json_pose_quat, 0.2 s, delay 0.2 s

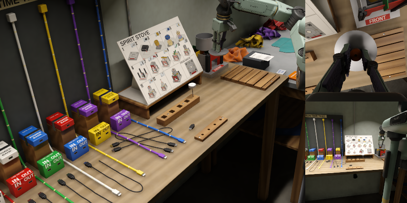R 698 30 1058, 16 -1 -99, -9 -100 0, 23. Base. Camera -417 1284 1703, 70 -52 -49, -63 -78 -8
{"arm": {"position": [0.698, 0.030, 1.058], "rotation": [0.002, 0.996, -0.044, 0.079], "gripper": 0.023}, "base": [0.000, 0.000, 0.000]}

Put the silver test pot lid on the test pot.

{"arm": {"position": [0.790, -0.009, 1.115], "rotation": [0.002, 0.996, -0.044, 0.084], "gripper": 0.017}}
